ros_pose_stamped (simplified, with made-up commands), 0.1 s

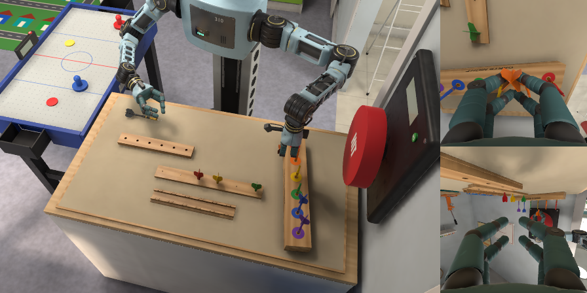R 452 -51 121, 33 92 -19, -94 34 0, 15, tips 18 -16 131, 19 16 131, -19 16 131, -19 -16 131. L 420 461 153, 0 0 -100, -95 -31 0, 0, tips 18 6 130, 19 -10 131, -19 -4 130, -19 5 130. Base. Camera 1136 592 1142, -51 -28 -81, -48 88 0
right_pose: {position: {x: 0.4522, y: -0.0508, z: 0.1206}, orientation: {x: -0.442, y: 0.631, z: 0.367, w: 0.522}}
right_gripper: {position: 0.0154}
right_thumb: {thumb_x: 0.0182, thumb_y: -0.0157, thumb_z: 0.1313}
right_index: {index_x: 0.0186, index_y: 0.0159, index_z: 0.1313}
right_middle: {middle_x: -0.0186, middle_y: 0.0164, middle_z: 0.1314}
right_ring: {ring_x: -0.0186, ring_y: -0.0161, ring_z: 0.1313}
left_pose: {position: {x: 0.4203, y: 0.4614, z: 0.1525}, orientation: {x: -0.808, y: 0.589, z: -0.002, w: 0.000}}
left_gripper: {position: 0.0000}
left_thumb: {thumb_x: 0.0183, thumb_y: 0.0061, thumb_z: 0.1299}
left_index: {index_x: 0.0186, index_y: -0.0096, index_z: 0.1307}
left_middle: {middle_x: -0.0186, middle_y: -0.0039, middle_z: 0.1300}
left_ring: {ring_x: -0.0186, ring_y: 0.0050, ring_z: 0.1298}
base: {forward: 0.0000, left: 0.0000, turn_left: 0.000}

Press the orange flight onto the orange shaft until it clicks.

right_pose: {position: {x: 0.4520, y: -0.0510, z: 0.1206}, orientation: {x: -0.441, y: 0.631, z: 0.367, w: 0.522}}
right_gripper: {position: 0.0155}
right_thumb: {thumb_x: 0.0182, thumb_y: -0.0158, thumb_z: 0.1313}
right_index: {index_x: 0.0186, index_y: 0.0160, index_z: 0.1314}
right_middle: {middle_x: -0.0186, middle_y: 0.0163, middle_z: 0.1316}
right_ring: {ring_x: -0.0186, ring_y: -0.0161, ring_z: 0.1315}
left_pose: {position: {x: 0.3997, y: 0.4662, z: 0.1582}, orientation: {x: -0.941, y: 0.339, z: -0.001, w: 0.000}}
left_thumb: {thumb_x: 0.0183, thumb_y: -0.0250, thumb_z: 0.1079}
left_index: {index_x: 0.0186, index_y: 0.0363, index_z: 0.0868}
left_middle: {middle_x: -0.0186, middle_y: 0.0384, middle_z: 0.0874}
left_ring: {ring_x: -0.0186, ring_y: -0.0356, ring_z: 0.0900}
base: {forward: 0.0001, left: -0.0001, turn_left: 0.000}
